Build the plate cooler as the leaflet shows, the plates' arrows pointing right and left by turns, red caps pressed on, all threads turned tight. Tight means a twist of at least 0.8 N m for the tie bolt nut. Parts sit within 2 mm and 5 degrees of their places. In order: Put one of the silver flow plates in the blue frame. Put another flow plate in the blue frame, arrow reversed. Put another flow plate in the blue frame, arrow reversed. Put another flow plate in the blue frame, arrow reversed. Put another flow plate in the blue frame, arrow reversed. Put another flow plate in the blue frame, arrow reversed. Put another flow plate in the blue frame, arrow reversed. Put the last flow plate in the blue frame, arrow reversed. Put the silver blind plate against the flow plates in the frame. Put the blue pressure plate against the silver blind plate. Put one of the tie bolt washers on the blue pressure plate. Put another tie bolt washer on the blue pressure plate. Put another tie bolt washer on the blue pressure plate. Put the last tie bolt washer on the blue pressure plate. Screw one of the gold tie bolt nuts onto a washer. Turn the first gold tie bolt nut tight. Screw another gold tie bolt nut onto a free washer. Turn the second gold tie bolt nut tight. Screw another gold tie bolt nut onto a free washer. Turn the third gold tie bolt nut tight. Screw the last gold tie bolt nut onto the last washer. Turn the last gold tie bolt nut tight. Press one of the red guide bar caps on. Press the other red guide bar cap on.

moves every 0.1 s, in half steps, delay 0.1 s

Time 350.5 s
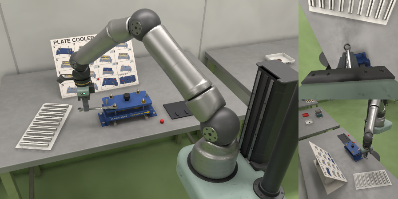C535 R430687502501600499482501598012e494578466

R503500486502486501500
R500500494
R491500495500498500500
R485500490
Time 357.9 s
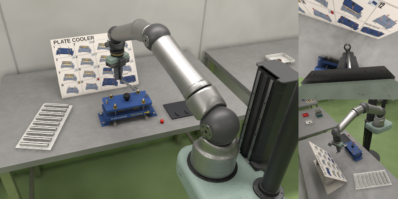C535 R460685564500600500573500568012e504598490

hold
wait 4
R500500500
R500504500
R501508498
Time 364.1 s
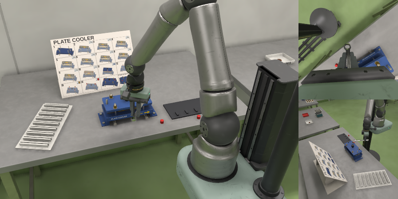C535 R485683485500600500403500525012e532551456

hold
hold
hold
hold
hold
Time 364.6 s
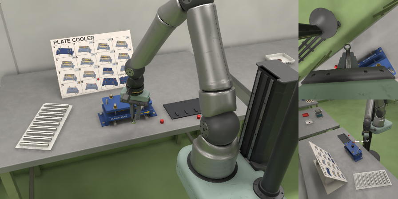C535 R484685485500600499403500526012e530553458

hold
R501502503
R501506503
R499510502
R499512502
R501510503
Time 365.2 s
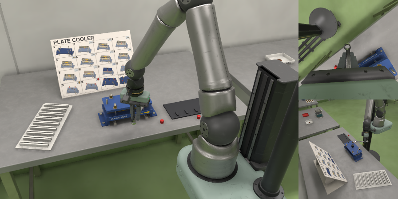C535 R484686485500600499403500526012e530553459

R500506506
R501504509
R500502511
R500500511502498501500
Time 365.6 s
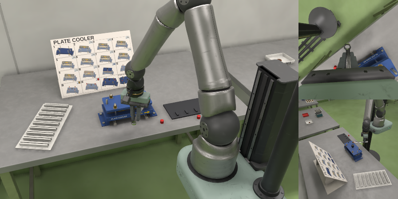C535 R485688487500600500403500526012e529554461

R500500511
R500500511
R499500513
R501498509
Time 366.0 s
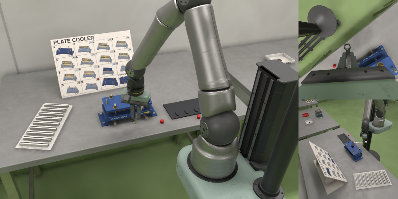C535 R485688489500600500403500525012e529555462

R500498504
hold
hold
R489500506501512498500
R477500510501522498500
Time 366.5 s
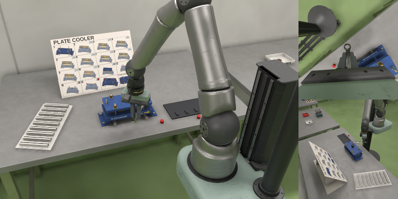C535 R485688490500600500403500525012e529555463

R474500512502526501500
R473498513501526503500
R475498516502526501500
R472500517502528501500
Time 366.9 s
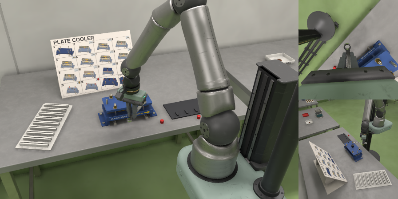C535 R480688491501600499409501541012e526557463

R473500520502528501500
R475498520502526501500
R483498515501518503500
R492498510503508503500
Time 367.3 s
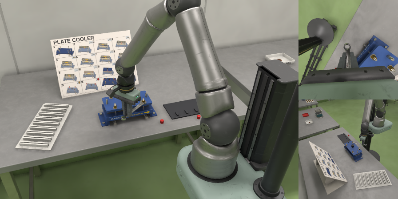C535 R475688494501600499418502558012e521559464

hold
hold
R491500512502508501500
R486498514502514501500
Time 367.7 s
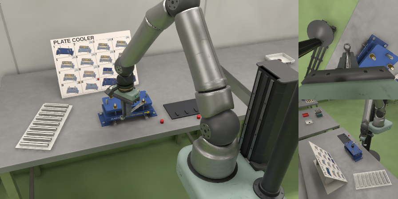C535 R474688494501600499420501560012e521559464

R485498516504514501500
R488500515504514501500
R491498512
R495498509
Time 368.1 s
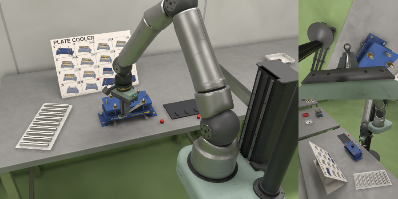C535 R472688496501600499425501566012e520560464

hold
hold
R491498512503508503500
R488498515503514503500
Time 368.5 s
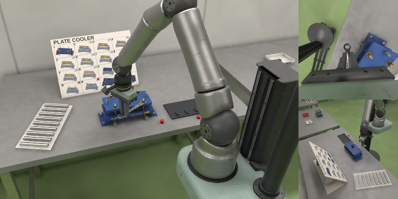C535 R472688496501600499425501567012e519560464

R487498517502516501500
R484498520504516501500
hold
hold
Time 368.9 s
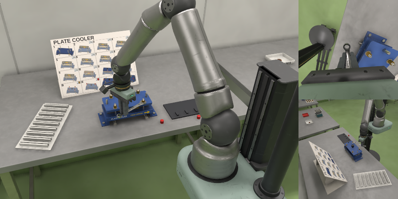C535 R471688496502600498430503572013e518560465

R498498506504492506500
R508498497504478506500
R507498498503484503500
R502498501
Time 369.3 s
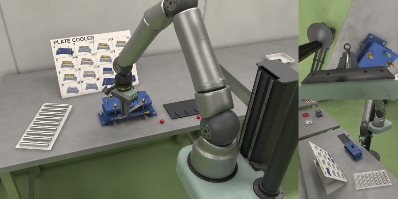C535 R473688496500600499424500564012e520559464

R498498495
R493498484
R488500476
R490496477
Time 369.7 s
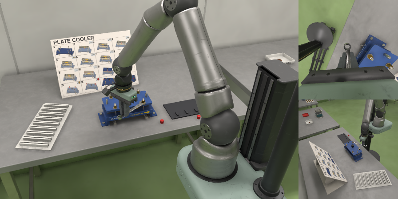C535 R472688493500600500423500564012e520559463

R492478482
R495456485
R497426492
R498402499
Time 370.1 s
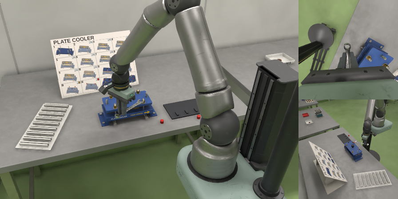C535 R470681490500600500423500564012e521556459

R498388499
R496384499
R494384498500502500500
R491396496500504500500
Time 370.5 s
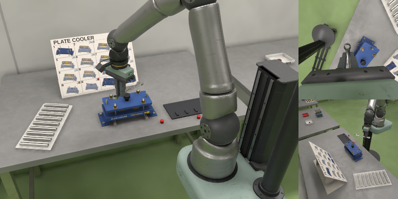C535 R469656490500600500423500564012e530548447

R481464495498506499500e505498498
R474540494498508499500
R479592498500506500500
R489610496502504501500
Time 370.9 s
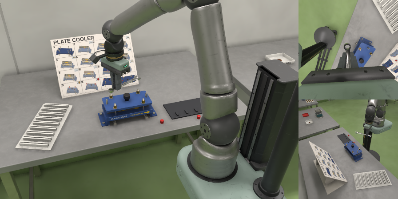C535 R465653489500600499427501568012e531547445

R493618495
R496620499500502500500
R496618499
R498614499
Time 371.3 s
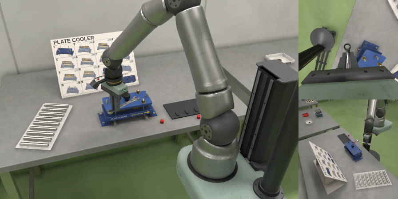C535 R464680488500600499428500569012e521555456

R500608500
R500600500
R498580499500502500500
R500556500
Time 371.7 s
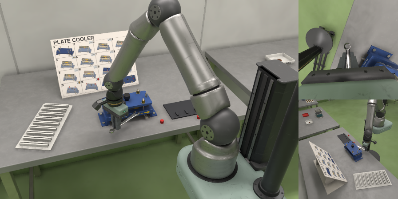C535 R464703488500600499428501569013e508567466

R501538498
R502524501
R500512500
hold
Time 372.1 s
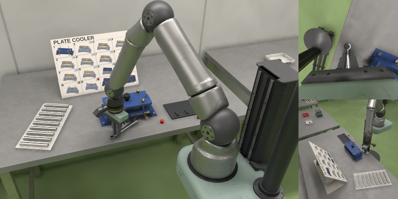C535 R464710488500600499428500570013e504572469

hold
hold
R500502500501500498514
hold
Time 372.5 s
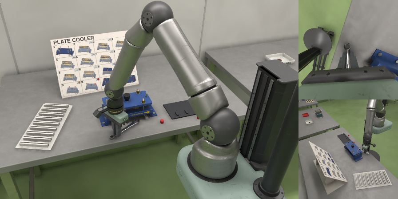C535 R463711488500600499428500570013e503573470

hold
hold
hold
hold
R502474501
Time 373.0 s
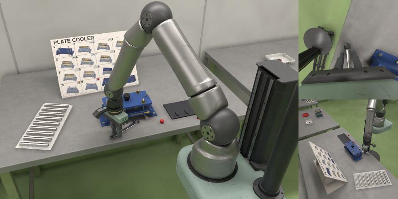C535 R463711488501600500428501570026e503573469

R507448503500502500500
R535438515500514500500
R566440530500526500500
R593450542500536500500
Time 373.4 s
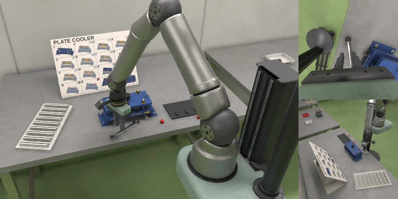C535 R469700490501600500434500575026e509567467

R606464547500544500500
R611478551500546500500
R615488553500546500500
R613500552500544500500e557494518
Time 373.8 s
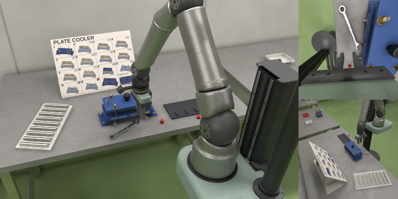C535 R492693501500600500462500592026e524558465

R604514546500542500500
R575528533500530500500
R544536519501518498500
R520526510
